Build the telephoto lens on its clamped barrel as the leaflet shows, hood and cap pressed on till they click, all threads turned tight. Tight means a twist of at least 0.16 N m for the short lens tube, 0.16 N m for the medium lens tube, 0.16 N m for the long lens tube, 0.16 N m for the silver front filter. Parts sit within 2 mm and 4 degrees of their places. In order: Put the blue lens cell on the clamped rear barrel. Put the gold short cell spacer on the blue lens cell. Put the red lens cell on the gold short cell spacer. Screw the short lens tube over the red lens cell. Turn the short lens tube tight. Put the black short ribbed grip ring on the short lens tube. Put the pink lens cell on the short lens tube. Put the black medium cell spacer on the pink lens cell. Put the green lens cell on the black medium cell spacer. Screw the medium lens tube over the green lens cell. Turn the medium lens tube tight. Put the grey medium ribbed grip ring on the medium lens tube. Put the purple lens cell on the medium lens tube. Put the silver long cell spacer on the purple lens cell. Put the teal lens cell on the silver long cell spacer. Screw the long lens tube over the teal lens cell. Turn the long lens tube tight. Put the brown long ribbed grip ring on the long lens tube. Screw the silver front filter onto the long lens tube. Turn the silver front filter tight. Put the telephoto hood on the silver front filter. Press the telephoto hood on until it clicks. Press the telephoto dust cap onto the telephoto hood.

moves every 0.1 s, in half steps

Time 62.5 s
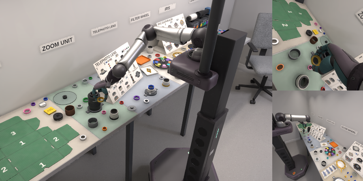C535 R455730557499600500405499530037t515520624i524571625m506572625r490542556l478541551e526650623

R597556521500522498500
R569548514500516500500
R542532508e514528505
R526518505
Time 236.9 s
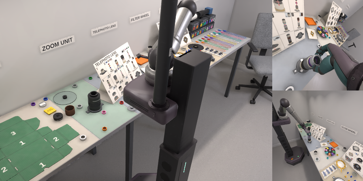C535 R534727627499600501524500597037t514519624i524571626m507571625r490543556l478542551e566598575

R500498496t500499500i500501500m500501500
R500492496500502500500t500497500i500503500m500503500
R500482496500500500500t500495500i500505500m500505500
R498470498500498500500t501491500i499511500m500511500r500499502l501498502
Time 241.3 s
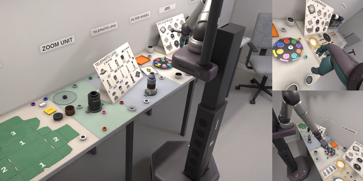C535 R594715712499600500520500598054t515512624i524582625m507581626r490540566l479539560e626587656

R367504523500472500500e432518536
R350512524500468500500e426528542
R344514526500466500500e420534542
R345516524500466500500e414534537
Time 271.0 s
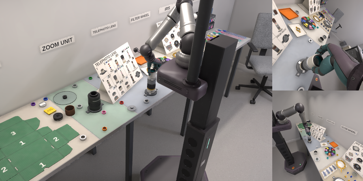C535 R534723627499600500571500570046t513515624i524575625m506576625r490543556l478542551e573610630

R498502502500646500500e499560514
R498502502500646500500
R500500502500646500500t507519497i499492499m500492498e534554510
R500500502500646500500
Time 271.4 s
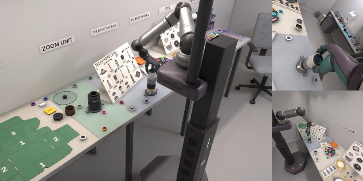C535 R533723627500600501600500497046t514517624i524577625m505577625r490543556l478542551e574618633

R502502502500646500500
R502502502500646500500e576538498
R502502502500646500500
R504502502500646502500t504517497i499490499m501491498
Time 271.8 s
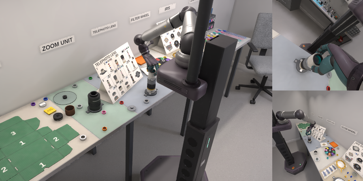C535 R533723627501600500566500425046t517517624i524578625m505577625r490543556l478542551e585624633

R504502502500646502500
R504500500500646502500
R504500500500646500500t502517497e627508457
R502502500500646500500
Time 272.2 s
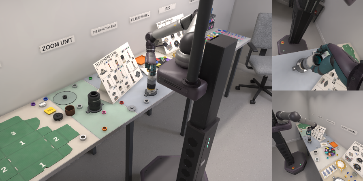C535 R534723627501600500492500400046t517517624i524578625m506577625r490543556l478542551e602626628

R502502498500646500500
R502502498500646502500
R502502496500646502500
R500500496500646502500
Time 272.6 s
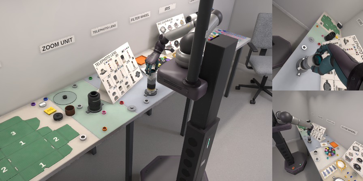C535 R534723627501600500422501437046t517517624i524578625m506577625r490543556l478542551e620623619

R498502496500642502500t501517497
R498502496500638500500
R496502494500636502500
R496500496500634502500
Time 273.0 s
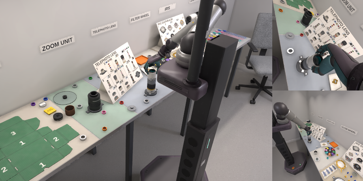C535 R533723626501600499401501510046t515515624i524576625m506576624r490543556l478542551e615603616

R500500498502608502500i499493499m500494499
R502500500504568500500
hold
hold
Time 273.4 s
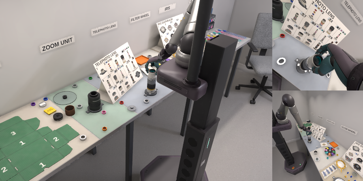C535 R533723626499600499416500554046t514514624i524575625m506575625r490543556l478542551e596592620

hold
Rt504520497
R500498498
hold
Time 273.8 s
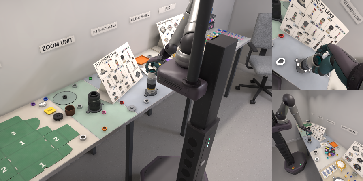C535 R533723626500600500417500555046t515515624i524576625m506576625r490543556l478542551e595592620

hold
hold
R500498498
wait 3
R498500498500502500500t502517498
R498502498t501508500i499497500m500497500e482498503
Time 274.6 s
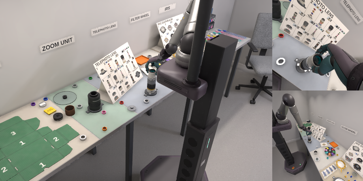C535 R534723627500600500417500555046t516515624i524576625m506576625r490543556l478542551e595591619

R498502500500500500500t500499500i500501500m500501500e480496503
R498502500500492500500t500498500i500503500m500503500e490498501
R500502500500476500500t501496500i500505500m500505500e522508497
R500502500500456500500t500494500i500508500m500508500r500499502l500499501
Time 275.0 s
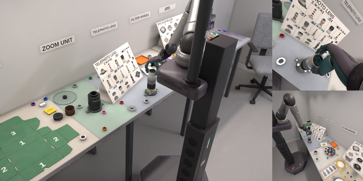C535 R533723627500600500415500552052t515512624i524579625m506579625r490543556l478542551e594591620

R500500498500430500500t500494500r500498506l501498505
R502500498500410500500t500496500r500498504l500498504e676612469
R508500502502396498500t500499500m501502500r500497504l501498504
R510496507502384500500t500501500r500498504l500499504e648676468
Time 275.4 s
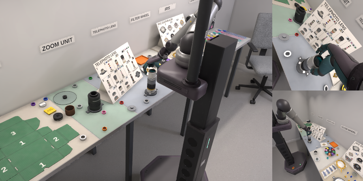C535 R533724626501600499400501510064t515506624i524585625m506585625r490541561l478540555e616605617

R508494506502374502500e579660490
R504494502500366502500e511626519
R500496498498360502500r500500502l501500502
R498498496498356502500
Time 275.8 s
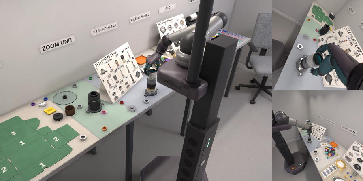C535 R534723627501600501419501441063t515507624i524585625m507586625r490539564l478539559e624627617

R498498496498354500500r500501501
R498498496498354498500r500501501
R498498496498356498500
R498498496498356498500e377498547
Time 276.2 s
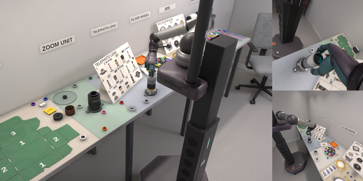C535 R534723627499600501488501401063t515507624i524585625m507586625r490540566l479539560e606631627

R498498496498354498500
R498498496500354498500
R498498496500354498500
R500498496502354498500e411468513
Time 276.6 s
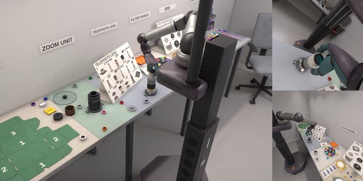C535 R533724627499600500564501423063t515507624i524585625m507586625r490540566l479539560e589629632

R500498496502354498500
R500498496502356498500
R500498498500356498500e452458499
R500498498500356498500
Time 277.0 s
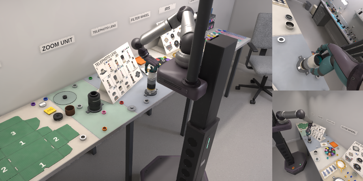C535 R533723627499600500600501495063t515507624i524585625m507586625r490540566l479539560e578623633

R500498498500356498500
R500498496502356498500e493444490
R498498496502356500500
R500498496500356500500e527438481
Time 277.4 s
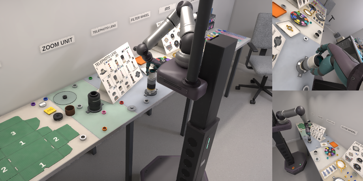C535 R533724627500600500572500569063t515507624i524585625m507586625r490540566l479539560e576614632

R500496498500356500500
R500496496500356500500e556434471
R500498496500356500500
R500498496500356500500e586442461
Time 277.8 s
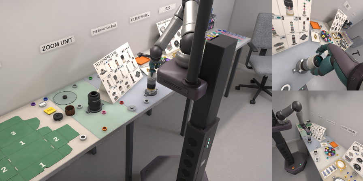C535 R533723627500600500499500600063t515507624i524585625m507586625r490540566l479539560e583603627

R502498496500356500500
R502498496500356502500
R504498496500354502500
R508500496500354502500
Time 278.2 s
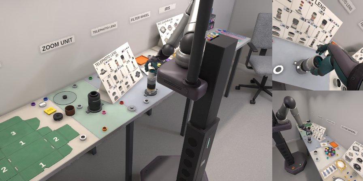C535 R532723627500600500426500567063t515507624i524585625m507586625r490540566l479539560e598596621

R510500499502356500500
R514502503502356498500t499501500e628596475
R512500507502358498500e593612491
R510498509500358500500e543612512
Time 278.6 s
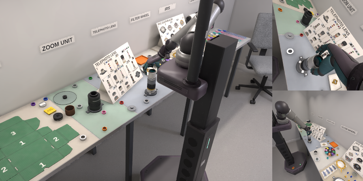C535 R533724626501600500400501491063t515508624i524585625m507586625r490540566l479539560e617607617

R504496506498358502500
R502496504498356502500
R498498502498356502500
R498498502498356500500
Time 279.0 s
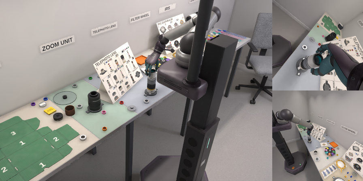C535 R534724627500600501438501421063t515508624i524585625m507586625r490540566l479539560e614620623

R496498502498356500500
R496496502498356498500e381516546
R496496500498358498500
R496496500498358498500
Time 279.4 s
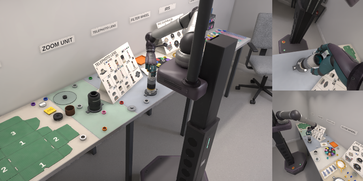C535 R534724627500600501515501401063t515508624i524585625m507586625r490540566l479539560e595623630

R496498500500358498500
R496498500500356498500e403478511
R496498498500370498500
R496496498500410500500
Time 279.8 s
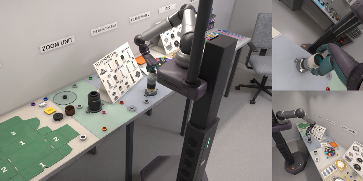C535 R534723627500600500581500442063t515508624i524585625m507586625r490540566l479539560e579620633

hold
R500500498500484500500
hold
R500500498
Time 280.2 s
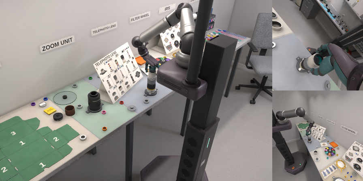C535 R533723627500600500592500460063t515508624i524585625m507586625r490540566l479539560e576618633

Rt500502500i500497500m500498500
R500498498500500500500t500512500i500488500m500488500
hold
Rt500511500i499488500m500488500
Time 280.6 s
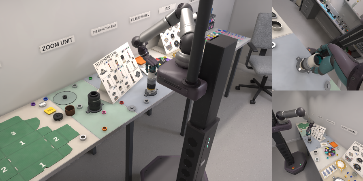C535 R534723627500600500592500460048t515516625i524578626m507579626r490540566l479539560e576618633

Rt500499500i499499500m500499500
Rt501506499i499496499m499497499r500500499l500500499
Rt501513498i499494499m499494498r500500497l500500497
Rt501517497i499491498m500491497
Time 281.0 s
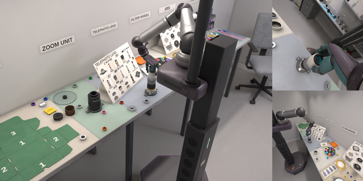C535 R534723627500600500592500460047t515517624i524578626m506579626r490540565l479539559e576619633

Ri499490498r500500497l501500497
R500498498500520500500t501516497i499488498m500489497r500500497l501501497
R500498498500546500500e524514501
R500498498500582500500i499489499r500500497l500500498
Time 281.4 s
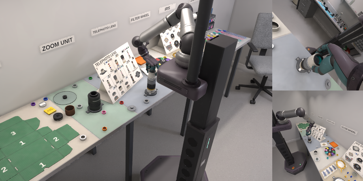C535 R534723627500600500588500452046t515517624i524577625m507579625r490540561l479540555e577619633

R500498498500612500500r500500497l500500498e568526498
R500498498500632500500
R498498500500640502500
R498500500500644502500r499501498l500501498e609512476
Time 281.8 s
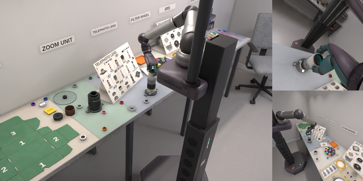C535 R534723627500600500539500408046t515517624i525577626m507579625r491540559l479540553e589622632

R498498500500644502500
R498498500500644500500e623498457
R498498500500644500500
R498498500502644502500t499516497r500502499l500501499
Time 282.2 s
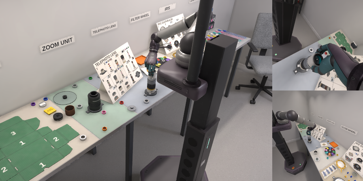C535 R534723627501600500460500408046t516517624i525577626m507578625r490541557l478541551e608622626

R498500500502644502500
R498498502502644502500
R498498502502646502500
R496498502502646502500
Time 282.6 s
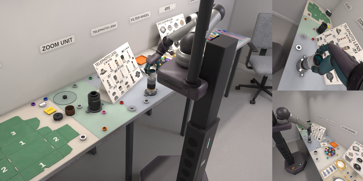C535 R534723626501600499406501466046t516516624i525576626m507577625r490543556l478542551e620613617

R496498500502644502500t498518497i498491498m500492498
R496498502502644502500
R498498504502644500500e358422530
R502498504504644498500i499495499m500494499
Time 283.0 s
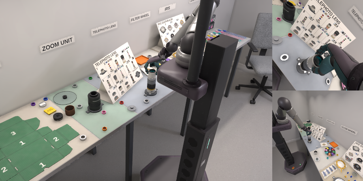C535 R533723626499600498411500546046t513513624i524573625m507575625r490543556l478542551e605597619

R504498504504644496500e370494539
R506498504504644496500
R506500502502644496500t504521497m499495499e392540540
R506500500502644496500
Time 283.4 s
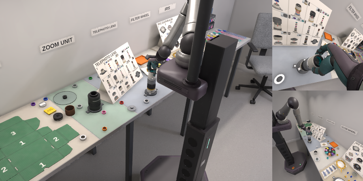C535 R533723627498600499473500596046t512513624i524573625m507575625r490543556l478542551e586598625

R504498498500644496500e416556532
R504498498500642496500
R502498496500642496500e451562523
R502500496500644496500
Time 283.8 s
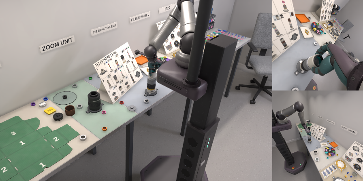C535 R533723627499600500551500586046t513514624i524574625m506575625r490543556l478542551e574607630

R500500496498644498500t504522497
R500498496498644498500e497558514
R500498496498644500500
R500500498498644500500t504519497i499492499m500492498
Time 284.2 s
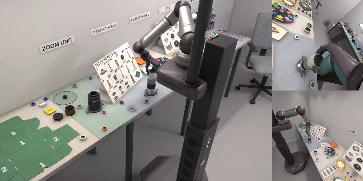C535 R534724627500600500598500522046t514516624i524576625m506577625r490543556l478542551e573616632

R500500498500644500500e538552508
R498500498500644500500
R498500498500644500500
R498500500500644502500
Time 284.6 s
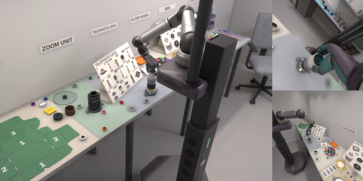C535 R534724627501600501583500444046t515516624i524577625m506578625r490543556l478542551e581623633

R498500500500644502500e595528487
R498500500500644502500t501517497m500490498
R498500500500644502500
R498500500500644502500
